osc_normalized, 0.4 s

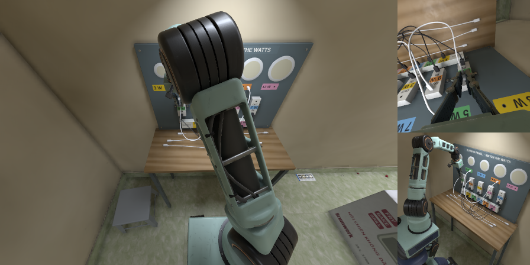R 622 223 266, 36 1 -93, 0 100 0, 11. Base. Camera -2 133 684, 69 -1 -72, -2 -100 0

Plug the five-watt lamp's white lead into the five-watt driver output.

[0.027, -0.003, 0.001, 0.000, 0.000, 0.000, 1.00, -0.002, 0.000, 0.001]
